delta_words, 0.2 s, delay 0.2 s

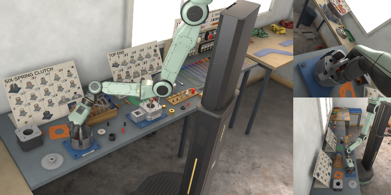R -282 1099 1197, -23 97 0, -45 -10 -89, 1, tips 20 42 149, 22 70 150, 8 54 76, -14 52 68. Base. Camera 1178, 4 58 82, 100 -8 0

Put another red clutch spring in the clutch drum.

R left 3 down 5 away 2 close 1t503511497i501490497m500500500r500500500 B500500500
